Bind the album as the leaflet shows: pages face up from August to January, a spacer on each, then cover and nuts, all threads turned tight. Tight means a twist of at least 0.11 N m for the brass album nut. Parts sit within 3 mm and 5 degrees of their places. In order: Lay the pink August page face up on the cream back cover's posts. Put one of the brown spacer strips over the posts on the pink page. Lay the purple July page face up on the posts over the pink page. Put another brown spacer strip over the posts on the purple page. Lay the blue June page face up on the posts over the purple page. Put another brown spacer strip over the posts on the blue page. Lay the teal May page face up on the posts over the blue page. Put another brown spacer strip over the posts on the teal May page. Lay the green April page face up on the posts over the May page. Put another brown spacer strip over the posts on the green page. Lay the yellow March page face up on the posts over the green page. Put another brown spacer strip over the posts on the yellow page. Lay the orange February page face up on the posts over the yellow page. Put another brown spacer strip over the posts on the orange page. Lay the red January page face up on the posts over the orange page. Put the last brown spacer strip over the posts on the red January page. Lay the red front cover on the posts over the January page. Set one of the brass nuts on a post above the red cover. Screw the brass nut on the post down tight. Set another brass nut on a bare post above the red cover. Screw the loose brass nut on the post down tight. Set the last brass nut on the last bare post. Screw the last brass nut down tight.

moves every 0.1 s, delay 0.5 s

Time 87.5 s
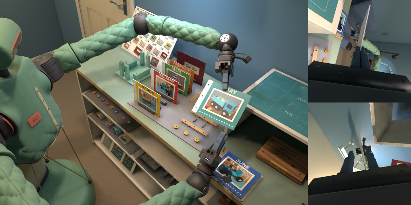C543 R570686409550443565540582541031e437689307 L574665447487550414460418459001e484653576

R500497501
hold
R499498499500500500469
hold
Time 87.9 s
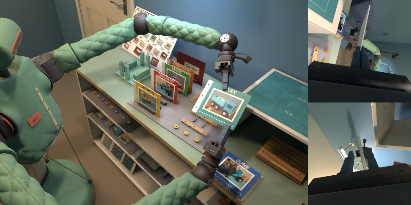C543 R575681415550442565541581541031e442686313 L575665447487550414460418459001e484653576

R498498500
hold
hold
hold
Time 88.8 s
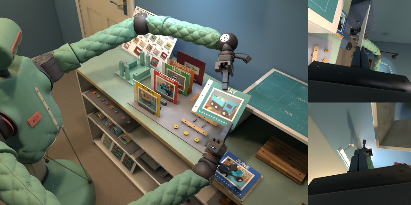C543 R576680416551443565540582541001e443686314 L574665447487550414460418459001e484653576

hold
L499498500500500499530
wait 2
L498498499
R499498499 L498496502
L499493508
R499500497 L501494518502500500500
R501503493498501501500 L503499528506501499500
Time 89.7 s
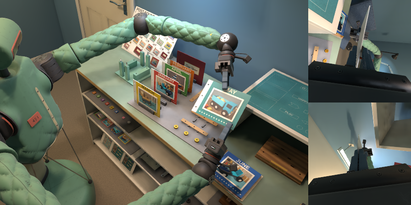C543 R576680416551443565540582541001e442686313 L575665447487550414459418459026e484653576

R504510484495502503500 L503510531511503497500e500493495
R507517474492503505500 L502524526515504495500
R510524465489504507500 L501534521518504495500
R512529460487505509500 L501539520519504495500
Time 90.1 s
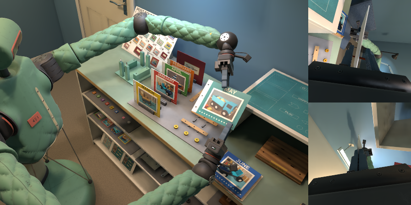C543 R576680416551443565540582541001e442686313 L575664449487550414459418459031e484653577

R512530460487506509500 L502537520519504495500
R512530459487506509500 L502537522519504495500
R512531458486505509500 L502537522519504495500e507496484
R512530458486505509500 L502536521518504495500e507496483
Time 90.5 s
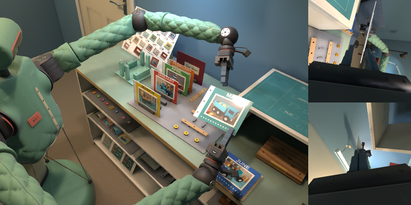C543 R578685410554449567537586535001e440684311 L576669460487561422455426450031e482649579

R511530459487506509500 L502536521519505495500
R510527463488505508500 L501536521519505495500
R509520470490504507500 L502536522519504495500
R506514480493503505500 L503535523518504495500
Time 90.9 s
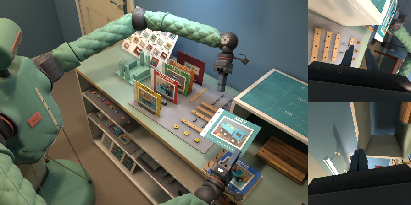C543 R583698393565470570527595515001e435678306 L578686469488581442446446435031e482647577

R502507490 L502533522517504495500e509500482
R500502495498501501500 L502532521517504495500
L502524516514503496500
R498498500500500500500 L501517512510502498500
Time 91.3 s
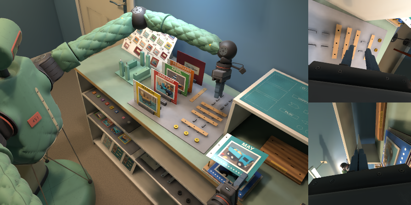C543 R588711376572492569515599496001e432671305 L579702478492593466439468428031e482644574

L500509507506501499500
R499498501
R499498501
hold
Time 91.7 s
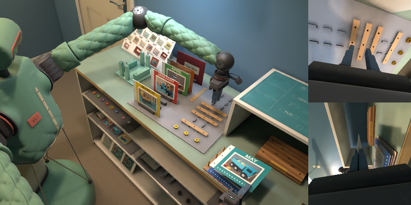C543 R590716370574500567510599489001e433668305 L581717487498599490433491427031e483642571

hold
hold
hold
R499499501
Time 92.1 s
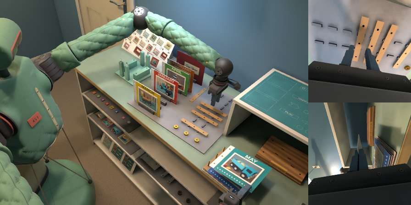C543 R590716370574500567510599488001e432668305 L582722490500600500431500427031e484642569

L499499501
hold
R499498501
hold
L498499500
R495499504 L499503500
R491500509 L500508500e509518494
R490501511 L501516501e511526496
R491501510 L501521501e511526495
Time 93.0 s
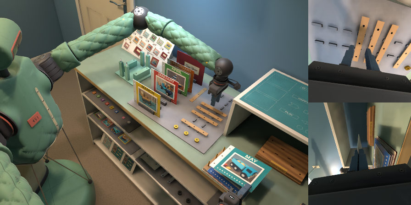C543 R590716371574500567510599488001e433668305 L582722490500600500431500427031e484642569

R494501507 L500520501
R497501503 L499513500
R498501501 L498506500
R498501500 L499502500
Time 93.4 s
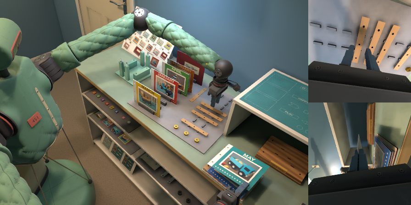C543 R588716373574500567510599488001e432669305 L582725490500600500431500427031e484644570

R499502500 L499500500
R499502500 L499501500
R499503501
R499502500
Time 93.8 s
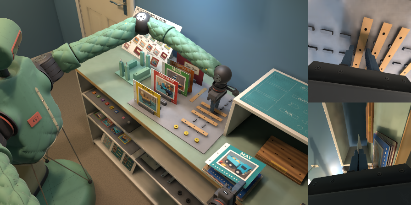C543 R586717375574500567510599488001e431670303 L582733491499600500431500427031e486650570

hold
hold
L499498501500500499469
hold
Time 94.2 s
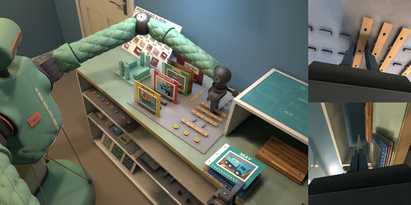C543 R586719375574500567510599488001e431671303 L582734490500600500431500427031e486650570

hold
R499499501
hold
hold
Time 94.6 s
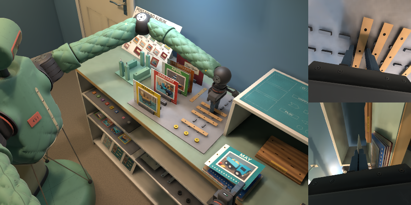C543 R586720375574500567510599488001e431671304 L582734490500600500431500427031e486650570

hold
R498501500 L499492500
R498505500 L498484499500501500500
R499508500 L492475493500504500500
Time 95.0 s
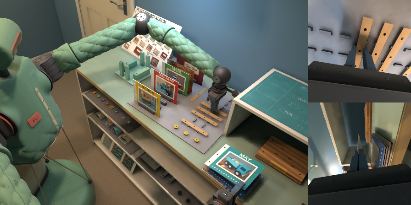C543 R586720375574500567510599488001e431672304 L582734491500600500431500427019e486650571

R499509500 L484471486500508500500
R499508500 L475478477500513500500
R499506500500500499521 L469490470500517501500
R499503500 L468497467500520501500e506499486
R499500500500500500500 L470498467500520500500
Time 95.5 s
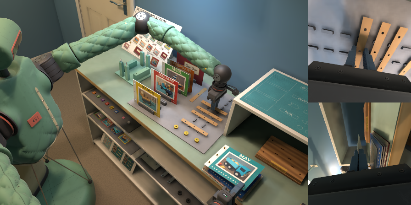C543 R586722375574500567510599488001e431672303 L582730490500600500430500428019e485649571

L476497466500519500500
R498498500 L483497467500519500500
R495499496 L491497466500520500500
R491499492 L496498467500519500500
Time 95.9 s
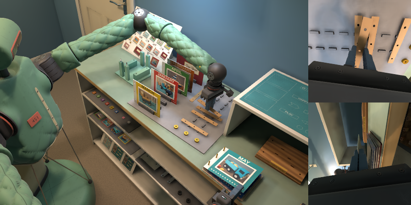C543 R586725375574500567511599488009e432675304 L571723480500600500417500444019e484645571

R486498488 L499497466499519500500e514507467
R484498487 L501497467499519500500
R485498487 L501496467500519500500
R488498491 L502497466500520500500
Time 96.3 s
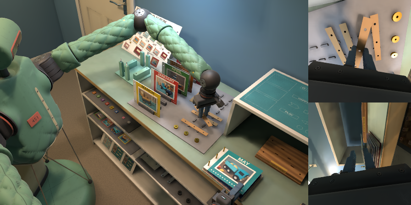C543 R586725375574500567511599488022e432675304 L563722466500600500405500470019e485644567

R493499495 L505497467500520500500
L508498467499519500500
L509498466499519500500
L510497467500519499500
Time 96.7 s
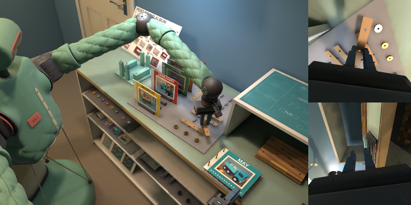C543 R580725370574500567511599488022e428675300 L562722452500600500400500497019e489644556

L510497467500519499500e510513455
L510497467500520499500e509514454
L510497467499520499500e509517454
R499498501 L510498467499519500500e507518453
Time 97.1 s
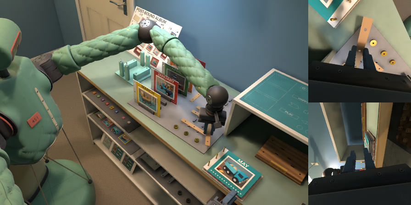C543 R578726368574500567511599488022e425674297 L565721437499600500403499525019e493647544

L510499468500518500500
R499498501 L509499472500516499500
L506503480500512499500
L503506490499507500500
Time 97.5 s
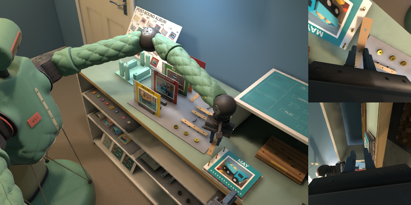C543 R578726368574500567511599489022e425674297 L569721423500600500414500551019e496650529

L500504497
L500500501
L499498501500500499500
L499499501
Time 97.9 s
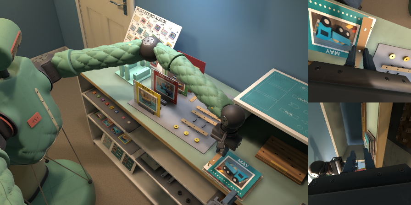C543 R578726368574500567511599489022e425674297 L573721410500600500429500571019e497654513

hold
hold
hold
R499498502 L499498502
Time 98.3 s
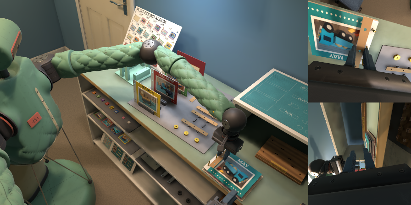C543 R578725368574500567511599488022e425674297 L574723408499600499432500574019e497656510

L499498503
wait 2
R500498501
L499498501
L497498503
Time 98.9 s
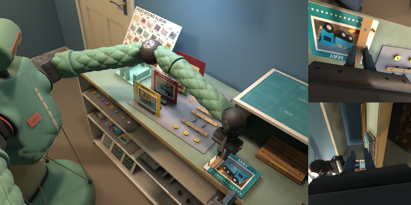C543 R578725368574500567511599488022e425674297 L574723408500600499433500574019e497656510

L494499507501500501500
L491500511
L489500512
L491500510501501500500
hold
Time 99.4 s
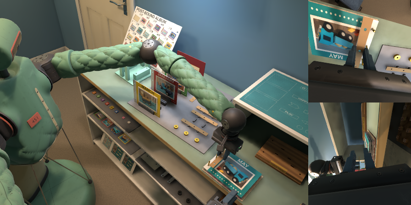C543 R578725368574500567511599488022e425674298 L574723408500600499433500574019e497656511

L498501501
R499499501 L499502500
L499503501
L499503502
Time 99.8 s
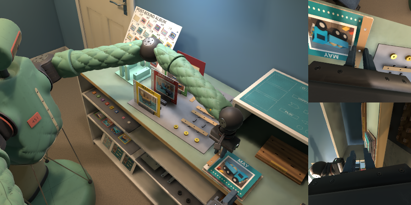C543 R578725368574500567511599488022e425674298 L571724412499600500433499574019e497655515

L499503502
L499503501
hold
L499500501
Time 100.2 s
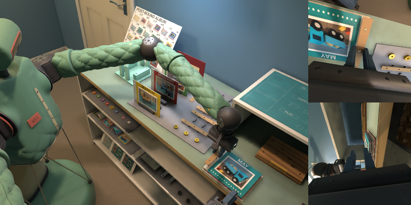C543 R578725368574500567511599489022e425674298 L570725412499600502433498574019e497656516

hold
hold
L499503501
L499508501
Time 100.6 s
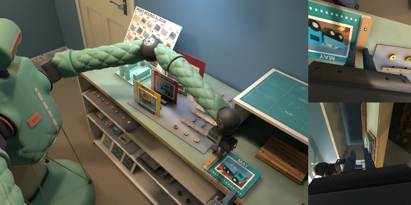C543 R578725368574500567511599488022e425674298 L570727413499600501433498574019e498656516

L499510501
L499509501499499500512
L499505501
L499501501500500500500
L499498501
